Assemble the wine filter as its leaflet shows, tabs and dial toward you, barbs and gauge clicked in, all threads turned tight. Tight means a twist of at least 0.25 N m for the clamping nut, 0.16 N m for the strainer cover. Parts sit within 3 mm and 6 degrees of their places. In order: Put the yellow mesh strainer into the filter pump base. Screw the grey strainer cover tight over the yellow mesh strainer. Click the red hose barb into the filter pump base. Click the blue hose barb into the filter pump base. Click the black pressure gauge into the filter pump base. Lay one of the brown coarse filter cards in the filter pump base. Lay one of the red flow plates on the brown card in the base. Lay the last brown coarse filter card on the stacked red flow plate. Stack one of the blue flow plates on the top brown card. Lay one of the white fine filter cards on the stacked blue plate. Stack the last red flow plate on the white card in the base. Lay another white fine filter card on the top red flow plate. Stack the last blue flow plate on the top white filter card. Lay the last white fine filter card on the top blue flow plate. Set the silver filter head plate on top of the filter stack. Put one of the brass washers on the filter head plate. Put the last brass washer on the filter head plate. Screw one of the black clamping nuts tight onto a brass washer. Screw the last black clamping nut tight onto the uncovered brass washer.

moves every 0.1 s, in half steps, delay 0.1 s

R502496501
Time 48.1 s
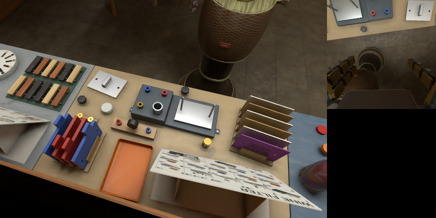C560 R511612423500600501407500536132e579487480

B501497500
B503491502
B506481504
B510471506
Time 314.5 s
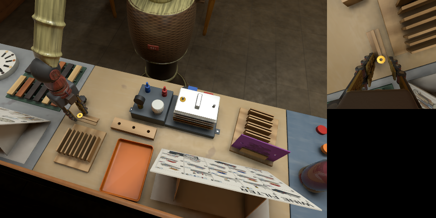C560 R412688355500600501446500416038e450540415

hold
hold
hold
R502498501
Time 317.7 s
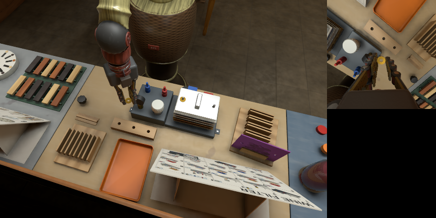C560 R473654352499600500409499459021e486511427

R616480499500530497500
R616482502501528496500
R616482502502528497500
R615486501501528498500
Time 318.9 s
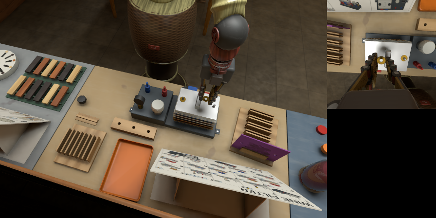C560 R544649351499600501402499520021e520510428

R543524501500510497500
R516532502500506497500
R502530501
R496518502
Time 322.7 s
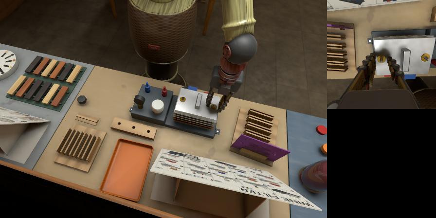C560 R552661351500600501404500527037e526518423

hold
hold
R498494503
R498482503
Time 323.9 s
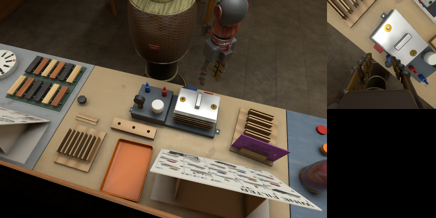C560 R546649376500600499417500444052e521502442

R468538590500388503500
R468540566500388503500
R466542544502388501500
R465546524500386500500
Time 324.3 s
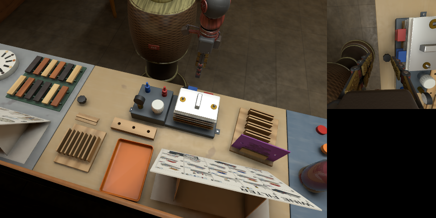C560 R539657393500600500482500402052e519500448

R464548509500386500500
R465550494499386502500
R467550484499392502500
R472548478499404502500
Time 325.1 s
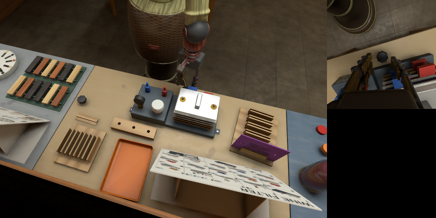C560 R529678389500600501587501451052e518512433

R498502503
hold
hold
hold
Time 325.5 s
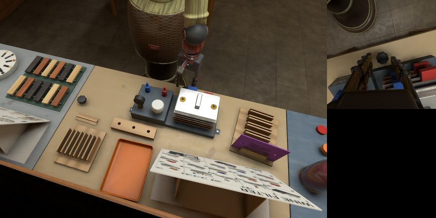C560 R529680390500600500588500452052e518514431

hold
R502512497
R502528494
R501536496
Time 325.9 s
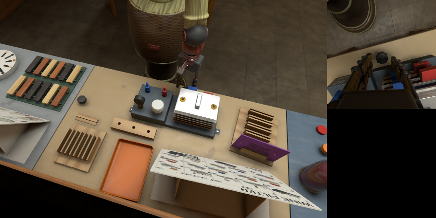C560 R529682389500600500588500452052e518515430

R498530499
R499516502
hold
hold
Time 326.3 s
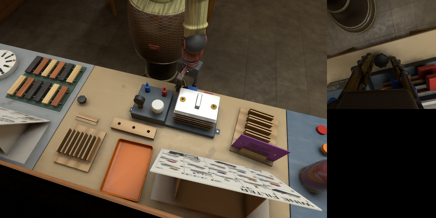C560 R529688388500600500588500452052e519520426

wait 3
R499496502500500500460
R499496502500500500460
R499496502500500500460
hold
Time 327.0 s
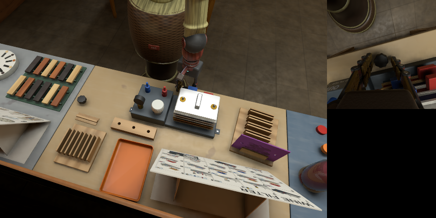C560 R529687388500600500588500452052e519520426

hold
R499498502500500500460
R499498502500500500460
R499496502500500500463
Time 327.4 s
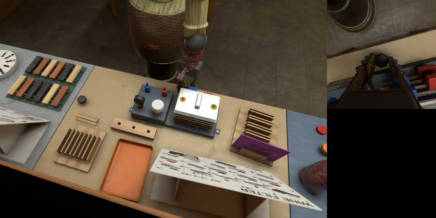C560 R529687388500600500588500452037e519520426

hold
hold
R498498503
hold
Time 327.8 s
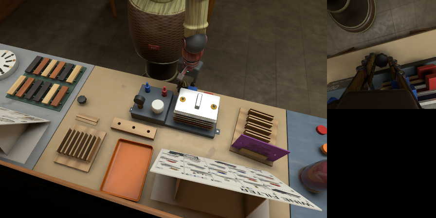C560 R529687388500600500588500452036e519520426

R497480505
R496452509500496500500
R492420514500492500500
R491398520500488500500
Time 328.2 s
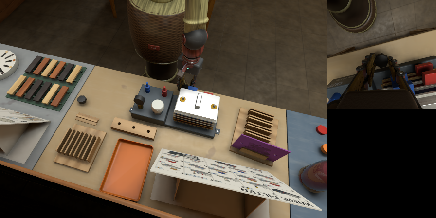C560 R529682389500600500589500454036e518517428

R493390517500482500500
R501394506500476500500
R504408481502474501500
R499424446502474501500
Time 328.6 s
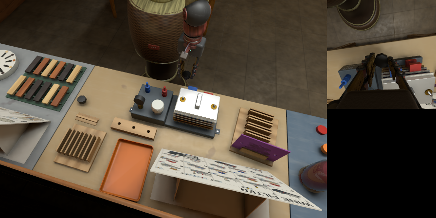C560 R528661391500600499594500466036e514503444

R490438417503476500500
R481448403503480500500
R475454404500484500500
R472458409497488500500
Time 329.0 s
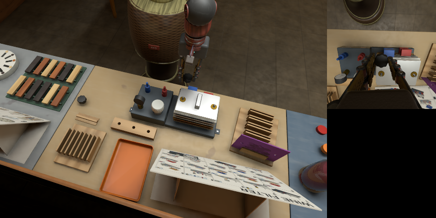C560 R526649374500600502598500481036e512501443

R476472427497492500500
R484496450497494500500
R491518474
R495528489
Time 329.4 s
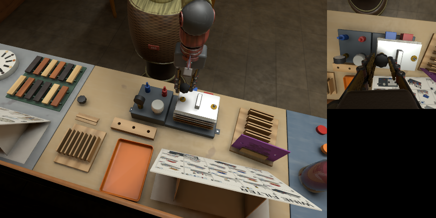C560 R522646360500600501599500487036e510504437

R497524500
hold
hold
hold
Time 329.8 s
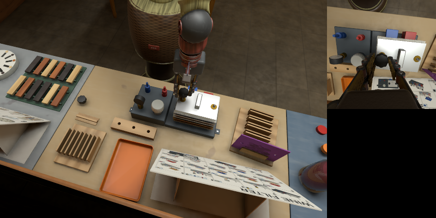C560 R522651359500600500599500487036e510506433

hold
R499498502
hold
hold
hold
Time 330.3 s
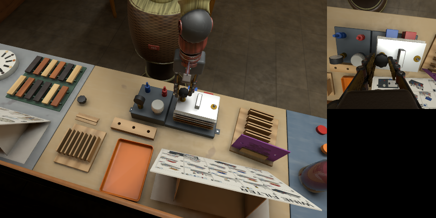C560 R522651359500600500599500487036e510507433

R498498503
R500502503
R502508504
R503510502
R500508503500500500500
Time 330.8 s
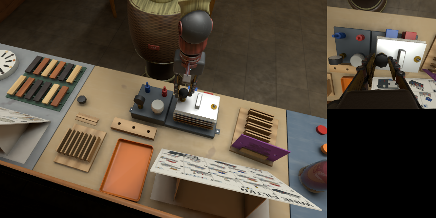C560 R522652359500600500599500487036e511507433

R499506502
R498508503
R498496503
hold
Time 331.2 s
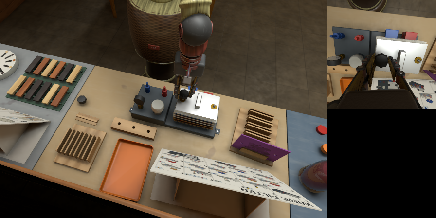C560 R522653359500600500599500487036e511508432

hold
hold
hold
hold
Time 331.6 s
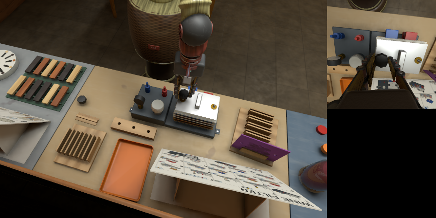C560 R522653359500600501599500487036e511508432

R499496502
R497498500
R498498499
R497498500
R496498502
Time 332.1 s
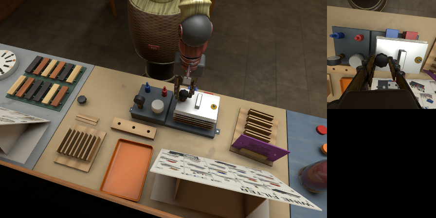C560 R522654359500600501599500487036e511508432

R497496505
R497496508
R500496507
hold
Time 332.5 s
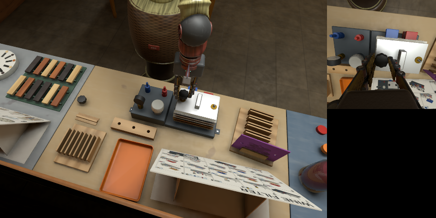C560 R522654359500600500599500487036e511508432

R501496506
R502496504503500500500
hold
R500498503
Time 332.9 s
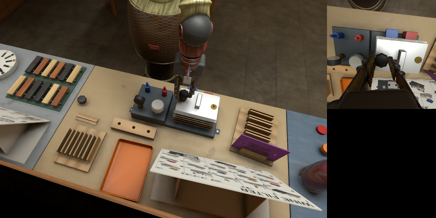C560 R522653359500600501599501487036e511508432

R499498502
hold
R496498502
R498498503
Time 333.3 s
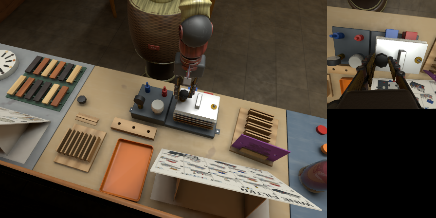C560 R522654359500600501599501487036e511508431

R499500504
R499504504
hold
hold
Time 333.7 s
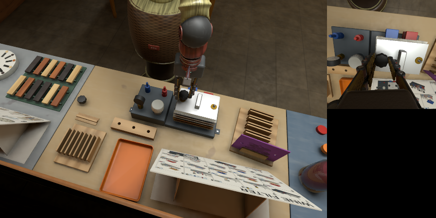C560 R522655359500600501599500487036e511508431

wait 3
R498496503
R499500502
R499504502
R499506502
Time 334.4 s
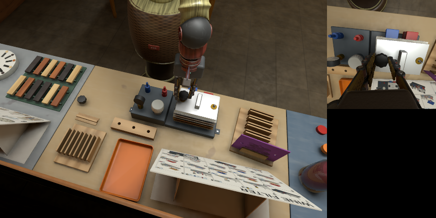C560 R522655359500600501599500487036e511509431

R499496502
R498496503
hold
hold
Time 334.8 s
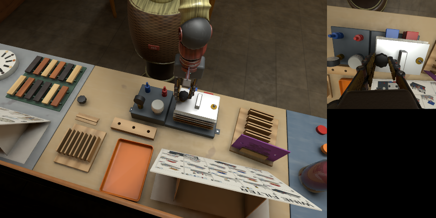C560 R522655359500600501599500487035e511509430

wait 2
R498496503500550500500
R498496503500598500500
R498496503501624498500
R498496503501626498500
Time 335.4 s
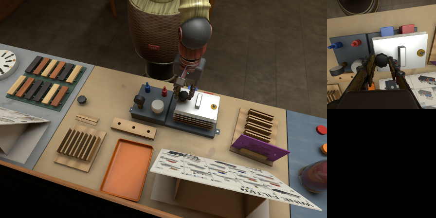C560 R522655359500600501590501456035e511509431

R500496503501628498500
R500496503501628498500
R500496503501626498500
R500496503500626497500
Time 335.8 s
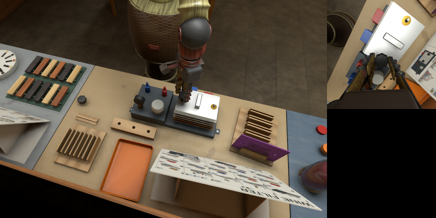C560 R522655359500600501522501403035e511509431

R499496502500626497500
R499496502501628498500
R499496502501628498500
R499496502500626497500
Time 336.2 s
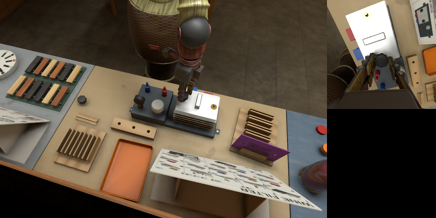C560 R522655359500600500438500421035e511509431

R499496502500626497500
R500496500500626497500
R500496500500626497500
R500496500501628496500
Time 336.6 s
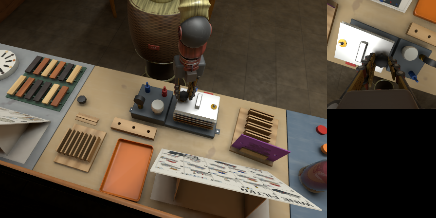C560 R522655359500600499400500498035e511509431

R497496500501628496500
R497498500500628497500
R497498500500626497500
R497498500500626497500
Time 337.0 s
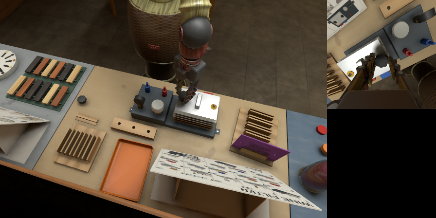C560 R522655359499600500436499576035e511509431

R497498500500628497500
R497498500498628499500
R499498502498628499500
R498498503500626500500
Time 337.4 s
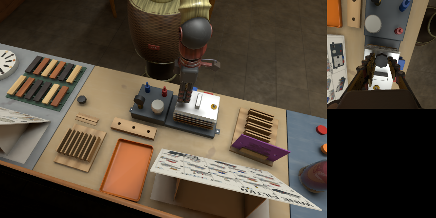C560 R522655359499600501519500598035e511509431

R498498503500626500500
R498498503500618500500
R498498503501578498500
R498498503500532500500
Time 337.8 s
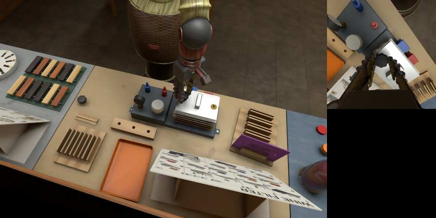C560 R522655359499600501587500549035e511509431

R498498503500506500500
hold
R498498503500500500511
hold
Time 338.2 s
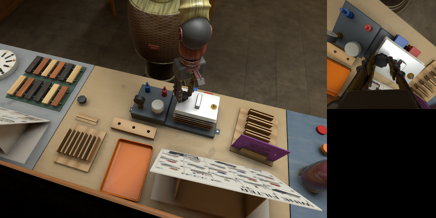C560 R522655359499600501593500536035e511509431

hold
hold
hold
R499496502
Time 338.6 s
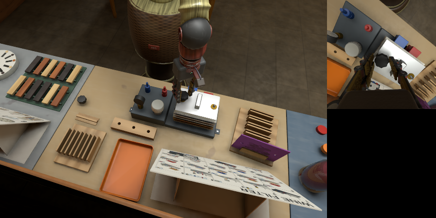C560 R522656359499600501593500536046e511509431

R499494502500492500500
R499494502500452500500
R499496502500408500500
R500498503500382500500
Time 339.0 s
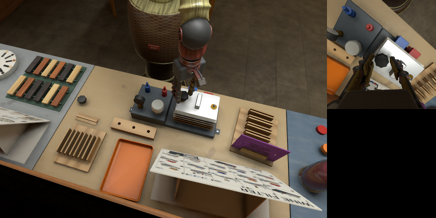C560 R522655359499600501588500547046e511509431

R500498503500376500500
R499496502498376499500
R498496503498376499500
R498496503500376500500
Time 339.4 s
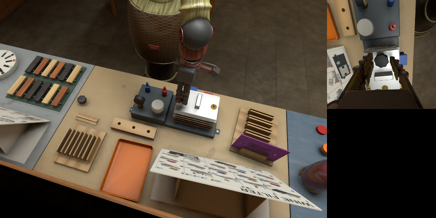C560 R522656359499600501523500597046e511510431

R498496503502376501500
R499496502500376500500
R499498502500376500500
R498496503500376500500
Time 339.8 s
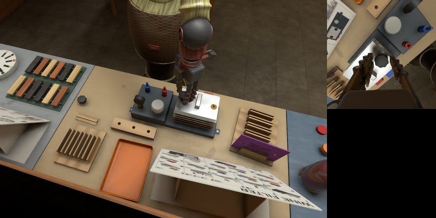C560 R522656359499600501440499580046e511510431

R498496503500376500500
R498496503500376500500
R499498502500376500500
R499496502500376500500
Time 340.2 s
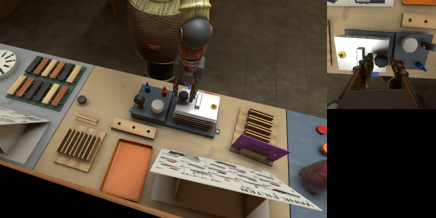C560 R522656359499600501400499506046e511510431

R499496502500376500500
R498496503500376500500
R498496503500376500500
R499496502500376500500
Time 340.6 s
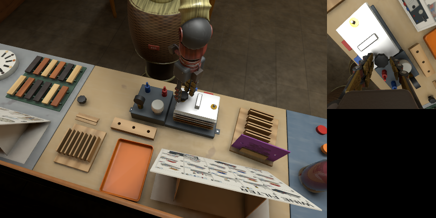C560 R522656359499600501431500427046e511510431

R499496502500376500500
R500498503500376500500
R499498504500376500500
R499496502498376499500
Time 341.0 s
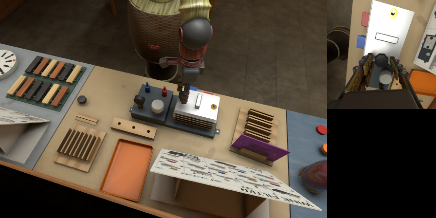C560 R522656359499600501511501401046e511510431

R499496502498384499500
R498496503500426500500
R498496503500470500500
hold
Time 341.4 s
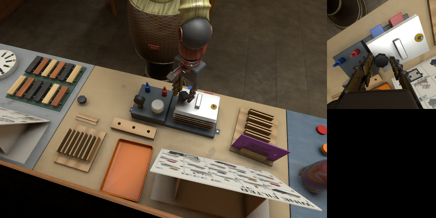C560 R522656359499600501576501435046e511510431

hold
R498498503500500500460
R498498503500500500460
R499496502500500500460
R499496502
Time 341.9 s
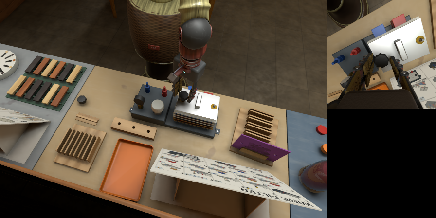C560 R522656359499600501578501437047e511510431

hold
R499498504500500500460
R499496504500500500462
hold
